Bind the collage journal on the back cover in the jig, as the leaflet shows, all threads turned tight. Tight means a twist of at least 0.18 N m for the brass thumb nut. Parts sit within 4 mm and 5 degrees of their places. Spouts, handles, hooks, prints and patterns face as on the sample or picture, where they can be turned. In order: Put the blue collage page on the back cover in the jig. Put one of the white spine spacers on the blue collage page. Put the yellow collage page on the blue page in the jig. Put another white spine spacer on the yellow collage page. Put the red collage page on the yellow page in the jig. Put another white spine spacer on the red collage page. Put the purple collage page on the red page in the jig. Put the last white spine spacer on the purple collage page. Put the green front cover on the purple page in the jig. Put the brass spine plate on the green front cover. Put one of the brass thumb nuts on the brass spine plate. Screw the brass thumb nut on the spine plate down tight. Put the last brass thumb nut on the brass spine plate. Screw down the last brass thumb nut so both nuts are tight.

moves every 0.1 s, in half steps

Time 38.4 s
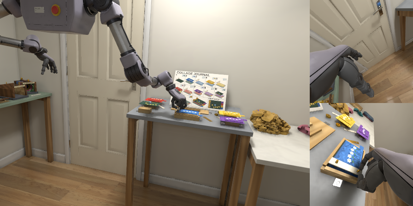C513 R542585564499600501591501458005t515531609i522558610m505545563r488543555l472540551e477523504 L318544606500600500474500403096t515512623i526395624m505394625r484394622l460398603e255484524

R498520499
R499518502
hold
R500504500t501507497i499494497
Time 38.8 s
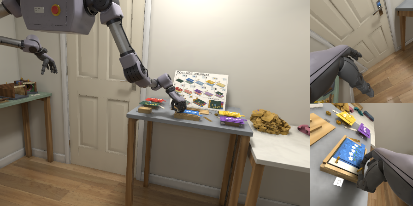C513 R542588564499600501591501458005t515531609i522558610m505545563r488543555l472540551e476524506 L318544606500600500474500403096t515512623i526395624m505394625r484394622l460398603e255484524

Rt501502499i500498499
Rt500499500i500501500
hold
Rt500498500i500501500
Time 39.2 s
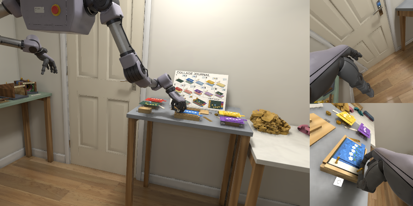C513 R542588564499600501591501458006t515531609i522558610m505545563r488543555l472540551e476524506 L318544606500600500474500403096t515512623i526395624m505394625r484394622l460398603e255484524

Ri500502500
Rt500495500i500504500
Rt500492501i501508500m500499503r500499503l500499502
Rt500491501m500499506r500499505l501498505
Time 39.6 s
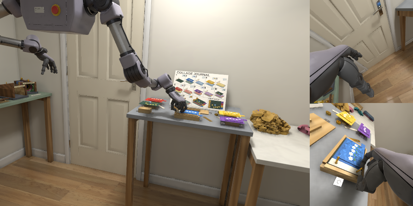C513 R542588564499600501591501458014t515525608i522564610m505544564r488542557l472540552e476524506 L318544606500600500474500403096t515512623i526395624m505394625r484394622l460398603e255484524

Rt500493500i500505499r500499506l501498506
Rm500500506r500499505l500499505
Rm500500506r500499505l500500504
Rt500501500m500500505r500499504l500500502
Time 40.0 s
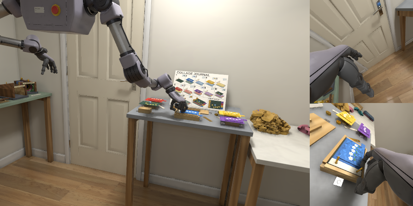C513 R542588564499600501591501458020t515520608i523568609m505544572r489541564l473538559e476524506 L318544606500600500474500403096t515512623i526395624m505394625r484394622l460398603e255484524

Rt500503500r500499503
hold
R500498500t500503500m500500501
R500492500
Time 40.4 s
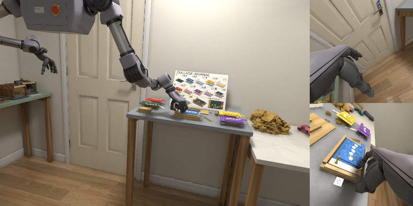C513 R542588564499600501591501458017t515524608i523568609m505544574r489540566l473538559e476524506 L318544606500600500474500403096t515512623i526395624m505394625r484394622l460398603e255484524

R500480500
R500466500t500502500
R500456500
R501452498
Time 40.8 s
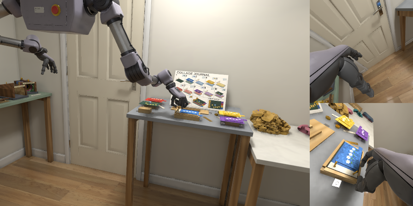C513 R542580564499600501591501458015t515525608i523568609m505544574r489540566l473538559e478523503 L318544606500600500474500403096t515512623i526395624m505394625r484394622l460398603e255484524

R500456500
R500472500
hold
hold
hold
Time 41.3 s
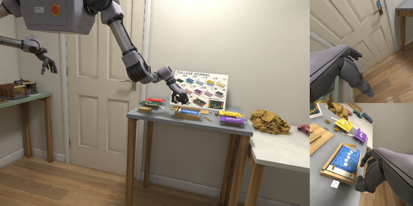C513 R542576564499600501591501458015t515526608i523568609m505544574r489540566l473538559e480521501 L318544606500600500474500403096t515512623i526395624m505394625r484394622l460398603e254484524

B500499500
B501495500
B503487500
B505477500
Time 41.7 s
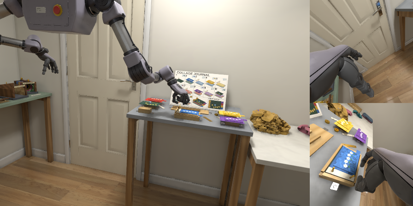C513 R545576564499600501591501458015t515526608i523568609m505544574r489540566l473538559e482521501 L321544606500600500474500403096t515512623i526395624m505394625r484394622l460398603e257484524

R504498501 B507467500
B509458500
B511450500
B513444501
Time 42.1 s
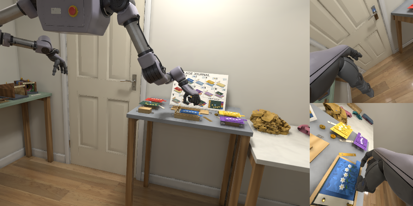C513 R564576563499600501591501458015t515526608i523568609m505544574r489540566l473538559e499521501 L340544605500600500474500403096t515512623i526395624m505394625r484394622l460398603e274484523

B513439501
B514433501
B515431500
B515431500
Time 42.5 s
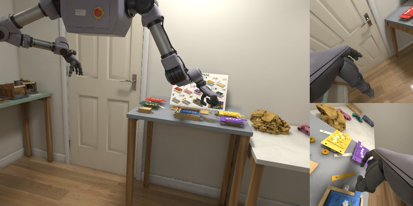C513 R592576562499600501591501458015t515526608i523568609m505544574r489540566l473538559e526521500 L368544603500600500474500403096t515512623i526395624m505394625r484394622l460398603e301484522

B515430500
B515432500
B514435500
B513439501
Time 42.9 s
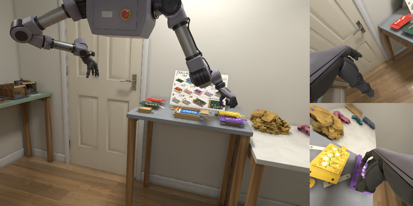C513 R621576561499600501591501458015t515526608i523568609m505544574r489540566l473538559e556521498 L397544602500600500474500403096t515512623i526395624m505394625r484394622l460398603e330484520

B512445501
B511451501
B509459500
B507467500
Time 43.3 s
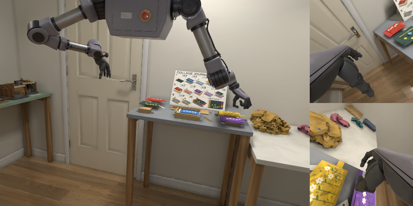C513 R641576560499600501591501458015t515526608i523568609m505544574r489540566l473538559e577521498 L417544601500600500475500403096t515512623i526395624m505394625r484394622l460398603e352484519

B505476500
B503487500
hold
hold
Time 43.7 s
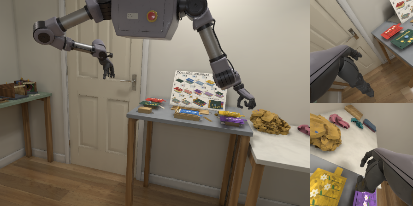C513 R646576560499600501591501458015t515526608i523568609m505544574r489540566l473538559e584521497 L422544601500600500475500403096t515512623i526395624m505394625r484394622l460398603e359484519

hold
hold
hold
R503496509500482500500t500496500i500503500
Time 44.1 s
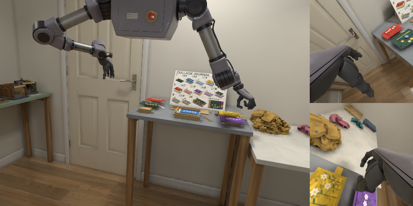C513 R646576560499600501591501459015t515526608i523568609m505544574r489540566l473538559e584521497 L422544601500600500475500403096t515512623i526395624m505394625r484394622l460398603e358484519

R508492517500462500500i500504500
R511496519500448500500t500496500
R511504519500442500500
R508510520501440498500
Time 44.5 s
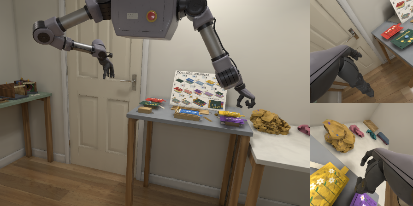C513 R648576564499600500600501496021t515522608i523571609m505544574r489540566l473538559e586519492 L422544601500600500475500403096t515512623i526395624m505394625r484394622l460398603e358484519

R508512520501438498500
R508514517501438498500
R509514518501436498500
R508514517501438498500
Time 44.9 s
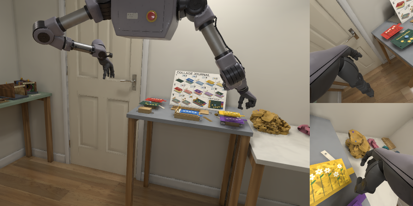C513 R650578568500600500592500540021t515521608i523571609m505544574r489540566l473538559e589516486 L422544601500600500475500403096t515512623i526395624m505394625r484394622l460398603e358484519

R508514517501438498500
R509516516502438501500
R509516516502436501500
R509518516503436499500
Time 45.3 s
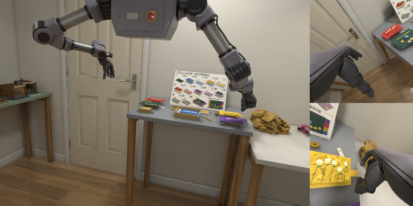C513 R651582572500600500565500576021t515521608i523571609m505544574r489540566l473538559e594512485 L422544601500600500475500403096t515512623i526395624m505394625r484394622l460398603e358484519

R507520514501440498500
R507524512501452498500
R506528509500464500500
R502520504500480500500
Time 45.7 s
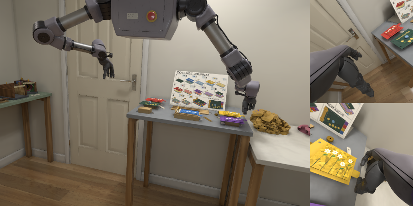C513 R653587574500600501538499592021t515521608i523571609m505544574r489540566l473538559e597511490 L422544601500600500475500403096t515512623i526395624m505394625r484394622l460398603e358484519

R499508502
hold
hold
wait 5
R497500501
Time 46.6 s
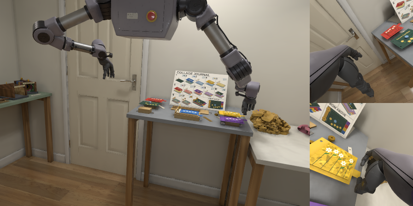C513 R652587574500600501537499593021t515521608i523571609m505544574r489540566l473538559e597511490 L422544601500600500475500403096t515512623i526395624m505394625r484394622l460398603e358484519

hold
hold
hold
R498512499
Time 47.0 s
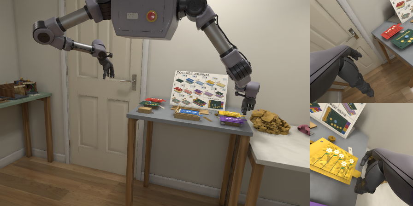C513 R652588574501600501537499593021t515521608i523571609m505544574r489540566l473538559e597511490 L422544601500600500475500403096t515512623i526395624m505394625r484394622l460398603e358484519

R495522497
R496524499
R500518500
hold
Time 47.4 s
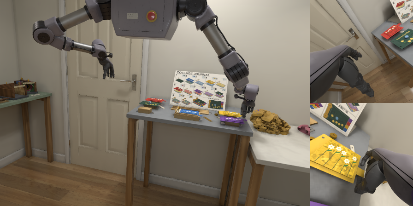C513 R651592574500600501537499593021t515521608i523571609m505544574r489540566l473538559e595513492 L422544601500600500475500403096t515512623i526395624m505394625r484394622l460398603e358484519

hold
hold
Rt500504500i500497500
Rt500505500i499495500
hold
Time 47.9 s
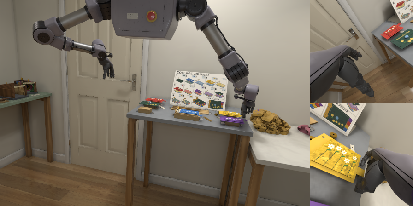C513 R651592574500600501537499593017t515524608i523569609m505544574r489540566l473538559e595513493 L422544601500600500475500403096t515512623i526395624m505394625r484394622l460398603e358484519

Ri499495500
Ri499495500
Rt500501500i500495500
Rt500502500i500495500
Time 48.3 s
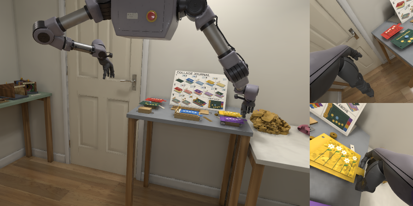C513 R651592574500600501537499593012t515527608i522563609m505544574r489540566l473538559e595513492 L422544601500600500475500403096t515512623i526395624m505394625r484394622l460398603e358484519

Rt500503500i500495500
Rt500501499i500499499
Rt501504498i500496497m500500498r500500498l500500499
Rt501503498i500497498m500500497r500500497l500500497
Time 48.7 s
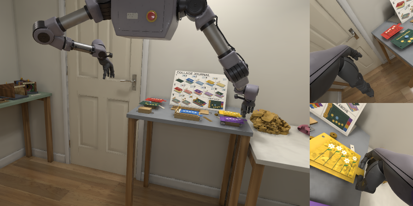C513 R652592574500600501537499593010t515528608i522561609m505544574r489540565l473538559e595513492 L422544601500600500475500403096t515512623i526395624m505394625r484394622l460398603e358484519

Rt501504499i500496499m500500497
Rt500504499m500500497r500501498
Ri500496499m500500497r500501498
Rt500505499
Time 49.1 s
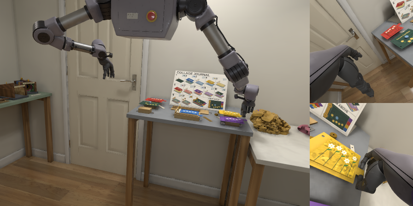C513 R652592574500600501537499593009t515528608i522560609m505544570r489541562l473538556e595513492 L422544601500600500475500403096t515512623i526395624m505394625r484394622l460398603e358484519

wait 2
Rl500501499
Rm500500499r500500499
Rl500501499
Rl500500499
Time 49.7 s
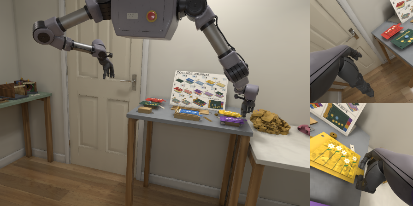C513 R652592574500600501537499593009t515528609i522560609m505544568r488541561l473539555e595513492 L422544601500600500475500403096t515512623i526395624m505394625r484394622l460398603e358484519

R498498499m500500499
R498490499
R501478498
R500466500t501505498i500495498r500500499
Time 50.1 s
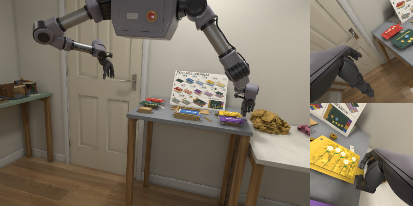C513 R651590573500600501537499593008t515529608i522560610m505544567r488541560l473539554e596512491 L422544601500600500475500403096t515512623i526395624m505394625r484394622l460398603e358484519

R502460501
R500462500
R500472500
hold
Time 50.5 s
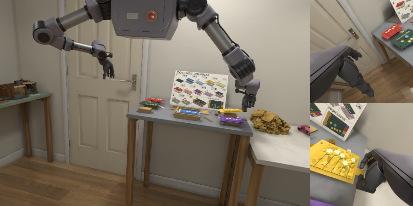C513 R652582573501600501537499593008t515529608i522560610m505544567r488541560l473539554e599508487 L422544601500600500475500403096t515512623i526395624m505394625r484394622l460398603e358484519

hold
hold
hold
hold
R489486498
